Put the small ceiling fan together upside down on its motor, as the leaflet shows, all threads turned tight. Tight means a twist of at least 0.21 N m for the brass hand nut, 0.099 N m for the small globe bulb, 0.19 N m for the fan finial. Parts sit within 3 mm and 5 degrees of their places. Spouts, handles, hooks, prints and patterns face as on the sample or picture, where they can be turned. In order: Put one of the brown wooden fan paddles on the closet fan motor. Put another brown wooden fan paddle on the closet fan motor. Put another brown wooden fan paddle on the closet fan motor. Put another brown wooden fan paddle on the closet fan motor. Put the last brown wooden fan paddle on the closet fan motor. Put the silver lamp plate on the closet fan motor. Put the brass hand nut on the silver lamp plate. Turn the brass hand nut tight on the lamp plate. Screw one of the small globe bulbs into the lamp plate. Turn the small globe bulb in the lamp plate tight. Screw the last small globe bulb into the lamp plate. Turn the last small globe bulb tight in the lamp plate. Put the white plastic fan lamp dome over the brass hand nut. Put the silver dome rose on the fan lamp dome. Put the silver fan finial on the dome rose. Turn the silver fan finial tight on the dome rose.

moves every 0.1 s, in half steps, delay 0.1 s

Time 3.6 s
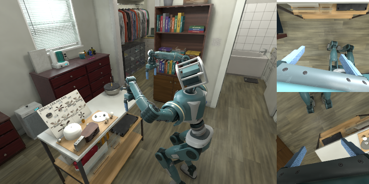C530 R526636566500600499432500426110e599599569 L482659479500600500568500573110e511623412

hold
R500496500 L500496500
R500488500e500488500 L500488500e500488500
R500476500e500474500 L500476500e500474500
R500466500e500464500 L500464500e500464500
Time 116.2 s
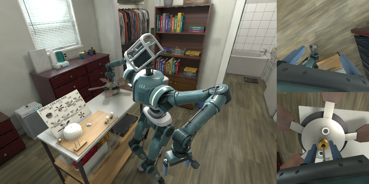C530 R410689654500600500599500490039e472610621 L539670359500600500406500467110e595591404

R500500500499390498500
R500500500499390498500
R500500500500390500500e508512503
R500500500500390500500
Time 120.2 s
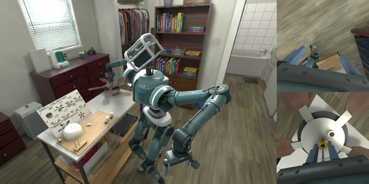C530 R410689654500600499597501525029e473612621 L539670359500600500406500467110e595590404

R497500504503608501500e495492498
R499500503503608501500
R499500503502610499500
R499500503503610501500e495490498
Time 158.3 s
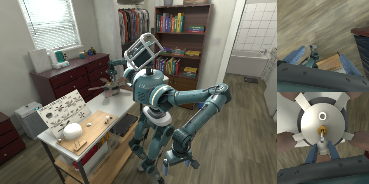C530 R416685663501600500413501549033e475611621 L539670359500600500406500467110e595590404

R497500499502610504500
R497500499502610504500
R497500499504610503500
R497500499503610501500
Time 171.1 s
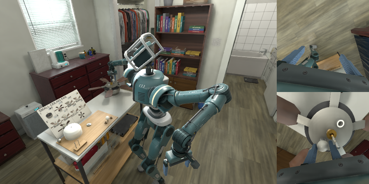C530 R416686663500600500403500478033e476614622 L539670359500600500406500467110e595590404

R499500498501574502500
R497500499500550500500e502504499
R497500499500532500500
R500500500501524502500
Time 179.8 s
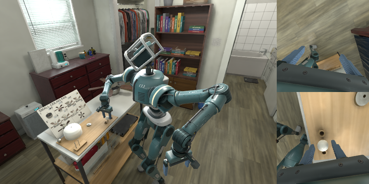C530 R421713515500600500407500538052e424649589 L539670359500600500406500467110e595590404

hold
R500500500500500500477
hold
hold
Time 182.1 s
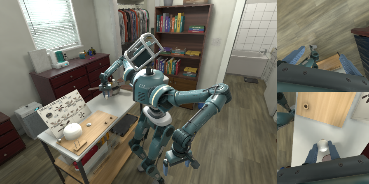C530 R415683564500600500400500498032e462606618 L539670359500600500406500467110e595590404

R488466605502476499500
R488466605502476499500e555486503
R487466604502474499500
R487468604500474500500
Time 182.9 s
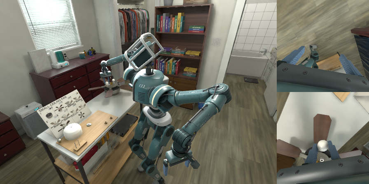C530 R409668610500600499408500461032e482598619 L539670359500600500406500467110e595590404

R487466602502476499500
R487470602502476499500
R488488599502476499500
R489514589500478500500
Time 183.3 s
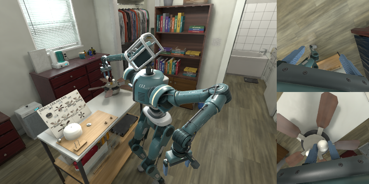C530 R406661633500600500417500445032e479601619 L539670359500600500406500467110e595590404

R494556556500486500500
R496586524502492499500
R497582504
R497560499
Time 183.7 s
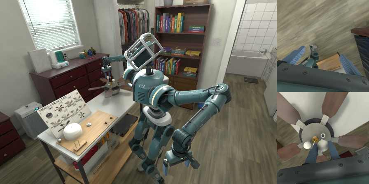C530 R404671646500600499423500436032e473606620 L539670359500600500406500467110e595590404

R499532498
hold
hold
hold
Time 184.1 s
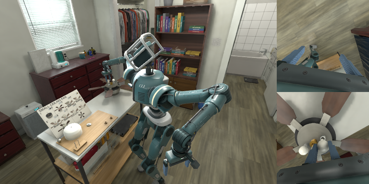C530 R404679646500600500424500435032e472607620 L539670359500600500406500467110e595590404

R500500500
R502504499
R502506499
R502508499
R502510499
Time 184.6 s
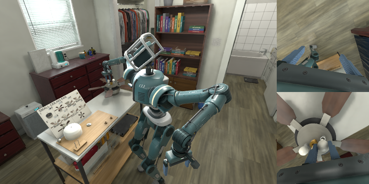C530 R404680646500600500424500435032e472607620 L539670359500600500406500467110e595590404

R500512500e501510502
R499512498
R500510500
R500510500
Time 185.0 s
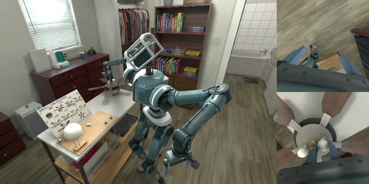C530 R404682646500600500424500436032e472609621 L539670359500600500406500467110e595590404

R500510500
hold
hold
R500500500500502500500
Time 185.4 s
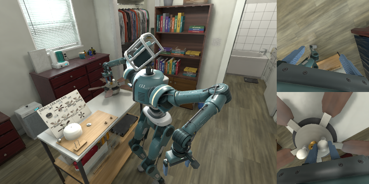C530 R404684646500600500424500436033e472609621 L539670359500600500406500467110e595590404

R500502500500532500500
R500502500501568502500
R500504500501586502500
R500502500500590500500
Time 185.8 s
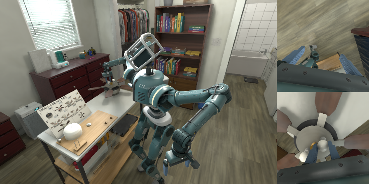C530 R404684646500600500410500457032e472608620 L539670359500600500406500467110e595590404

R500502500500592500500
R500502500501592502500
R500502500501590502500
R500502500501590502500
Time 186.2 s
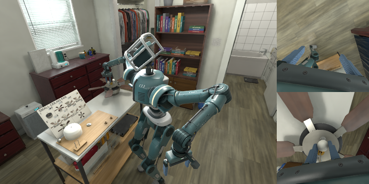C530 R404684646500600500403500525033e470605620 L539670359500600500406500467110e595590404

R500502500501592502500
R500502500501592502500
R500502500502590504500
R500502500502590504500
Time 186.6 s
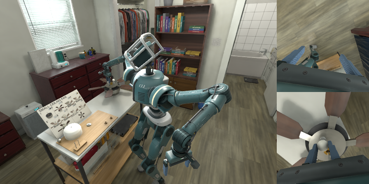C530 R404684646501600499442501581032e468603619 L539670359500600500406500467110e595590404

R500502500503592501500
R500502500503592501500
R500502500503590501500
R500502500503590501500
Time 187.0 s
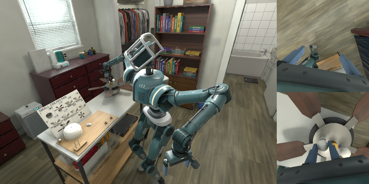C530 R404684646500600499508501600032e467600617 L539670359500600500406500467110e595590404

R500502500503592501500
R499502498502590499500
R499502498500590500500
R499502498500592500500
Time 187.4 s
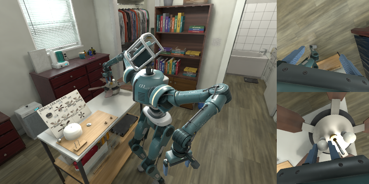C530 R404685646500600500569500572032e465597616 L539670359500600500406500467110e595590404

R499500498500592500500
R499502498501590502500
R499502498501590502500
R499502498500592500500
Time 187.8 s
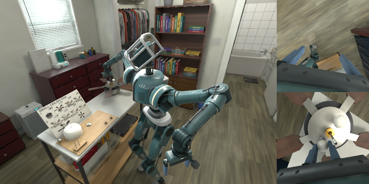C530 R404685646500600500599500511032e462593614 L539670359500600500406500467110e595590404

R499502498500590500500
R499502498501590502500
R499500498499592503500
R496502497499592503500
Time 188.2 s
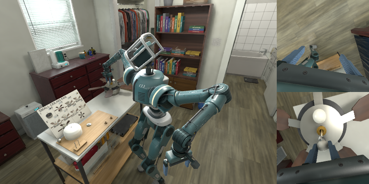C530 R404685646501600500583500445032e458590611 L539670359500600500406500467110e595590404

R496502497501590502500
R496502497501590502500
R496502497501590502500
R497500499501568502500
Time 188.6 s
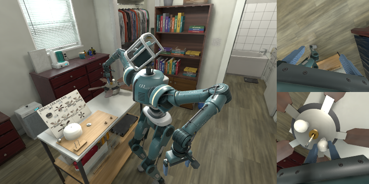C530 R404685646501600500528499404032e453588608 L539670359500600500406500467110e595590404

R497500499501530502500
hold
R496500497501500502500
hold
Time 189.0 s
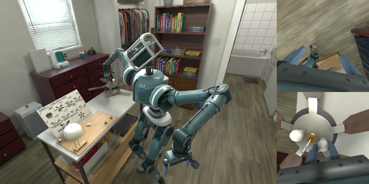C530 R404685646501600499498499400032e451587607 L539670359500600500406500467110e595590404

R500500500500500500500
hold
hold
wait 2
R497500499501452502508
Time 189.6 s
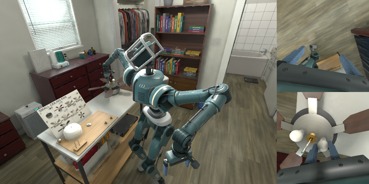C530 R404685646501600499497499400032e451587606 L539670359500600500406500467110e595590404

R497500499501406502500
R497502499500390500500
R500502500502390499500
R500500500502390499500
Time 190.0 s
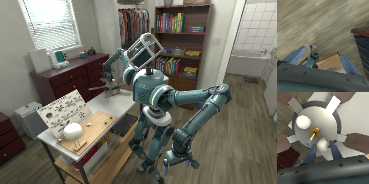C530 R404685646500600500559500419040e454589609 L539670359500600500406500467110e595590404

R501498502501390497500
R501500502499392498500e524520517
R500502500499392498500
R500502500500390500500
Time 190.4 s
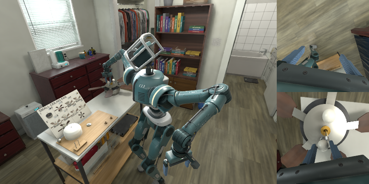C530 R404685646500600500600500490040e459592612 L539670359500600500406500467110e595590404

R502500499500390500500
R500500500499392498500
R500500500499392498500
R500502500499390498500
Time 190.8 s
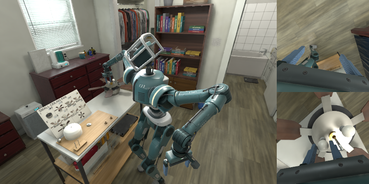C530 R404685646500600500574500567040e463595615 L539670359500600500406500467110e595590404

R500500500500390500500e516516510
R500500500500392500500
R500500500500392500500
R500500500501390497500
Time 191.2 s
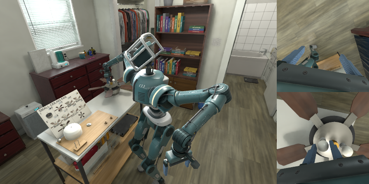C530 R404685646500600500500500600040e466598617 L539670359500600500406500467110e595590404

R500500500501390497500
R500502500499390498500e512518507
R500502500499390498500
R500500500499392498500
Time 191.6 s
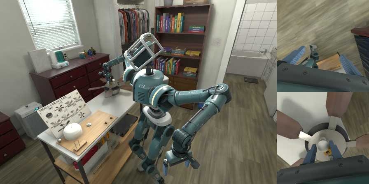C530 R404685646500600500425500567040e468601618 L539670359500600500406500467110e595590404

R500500500499392498500
R500500500500390500500
R500500500500398500500e507514505
R500500500499438498500
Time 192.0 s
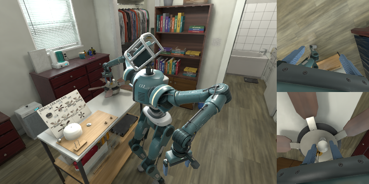C530 R404685646500600500400500490040e469604619 L539670359500600500406500467110e595590404

R500500500499478498500
hold
hold
R500500500501548502489
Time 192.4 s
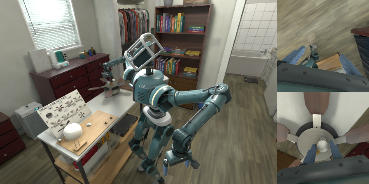C530 R404685646500600500404500472040e470605619 L539670359500600500406500467110e595590404

R500502500501594502500
R500500500500608500500
R499500498500610500500e494492496
R499500498501610502500
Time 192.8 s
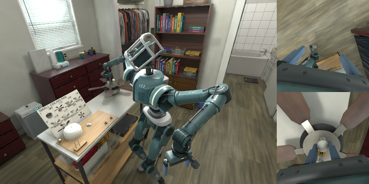C530 R404685646501600500407500537032e468603619 L539670359500600500406500467110e595590404

R500500500499610503500
R499500498501610502500
R499500498501610502500
R499500498502608504500
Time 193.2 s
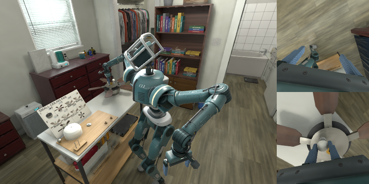C530 R404686646501600500465501594032e467601618 L539670359500600500406500467110e595590404

R499500498504608503500e496488495
R499500498503610501500
R500498500501610502500
R499498498501610502500
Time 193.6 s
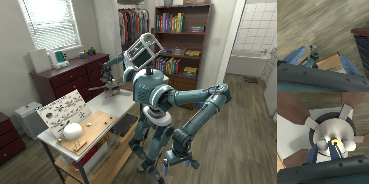C530 R404686646500600499546501589032e465598616 L539670359500600500406500467110e595590404

R499498498503608501500
R499498498501608502500
R499498498501610502500
R499498498500610500500
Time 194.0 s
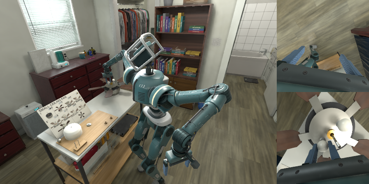C530 R404686646500600500597500526032e462594614 L539670359500600500406500467110e595590404

R499498498501610502500e487488491
R499498498501608502500
R499498498499608503500
R497498499499610503500
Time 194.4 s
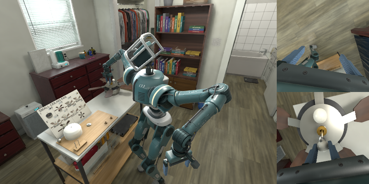C530 R404686646500600500584500446032e458591612 L539670359500600500406500467110e595590404

R497498499501610502500
R497498499501610502500
R497498499501602502500
R497496499502562504500
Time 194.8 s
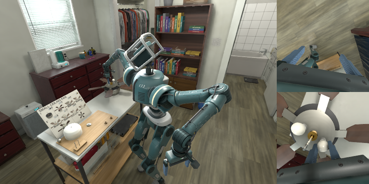C530 R404686646501600499516499401032e453588608 L539670359500600500406500467110e595590404

R497496499501522502500
hold
hold
R500500500500500500500
hold
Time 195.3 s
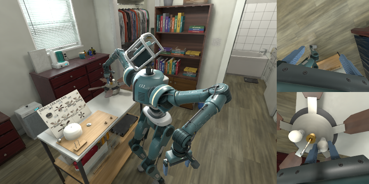C530 R404686646500600499497499400032e451588607 L539670359500600500406500467110e595590404

hold
hold
R499498498503452501508
R499498498503404501500
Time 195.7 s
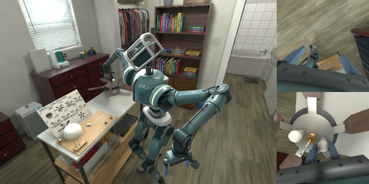C530 R404686646500600499502499400033e451588607 L539670359500600500406500467110e595590404

R500498500500390500500
R500500500499392498500
R500500500501392497500
R501500502501390497500
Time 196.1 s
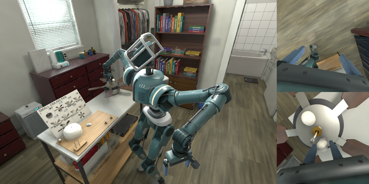C530 R404686646500600500575500434040e455589610 L539670359500600500406500467110e595590404

R500500500499390498500e524518517
R500500500500392500500
R500500500500392500500
R501500502499390498500
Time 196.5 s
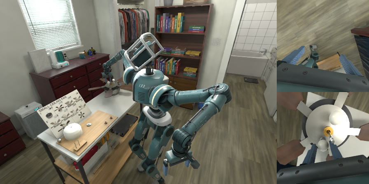C530 R404686646500600500599500511040e460592613 L539670359500600500406500467110e595590403

R500500500499390498500
R500500500500392500500
R500500500502390499500e514518511
R500500500501390497500
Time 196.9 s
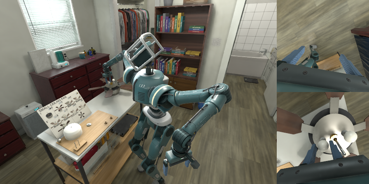C530 R404686646500600500559500581040e463596615 L539670359500600500406500467110e595590404

R500500500499390498500
R501500502499392498500
R500502500499392498500
R500502500499390498500
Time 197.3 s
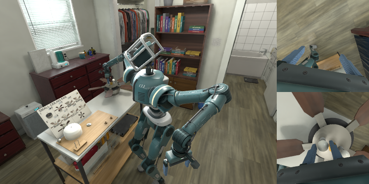C530 R404686646500600500479500598040e466599617 L539670359500600500406500467110e595590404

R500500500500390500500e513518509
R500500500500390500500
R500500500499392498500
R500500500499392498500
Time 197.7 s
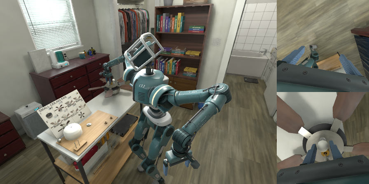C530 R404686646500600500413500550040e468602619 L539670359500600500406500467110e595590404

R500500500499390498500
R500500500499398498500
R500500500500436500500
hold
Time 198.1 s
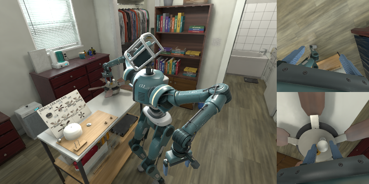C530 R404686646500600500403500476040e469604619 L539670359500600500406500467110e595590404

hold
hold
R500500500500546500489e500502500
R500500500500592500500
